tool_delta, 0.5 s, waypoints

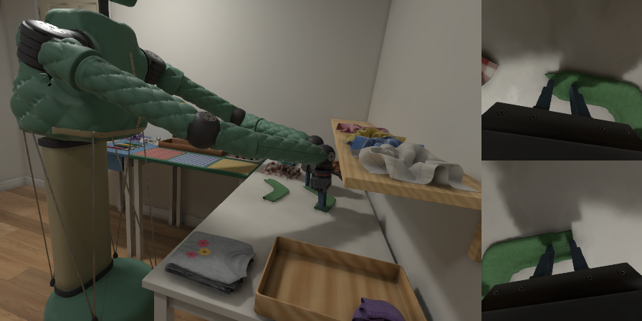R 370 416 972, 11 99 -7, -51 0 -86, 30. L 381 414 1209, 6 100 2, 40 0 -92, 30. Base. Camera 1213, 2 25 97, 100 -8 0

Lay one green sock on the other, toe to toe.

R501500504 L500500503 B500500500
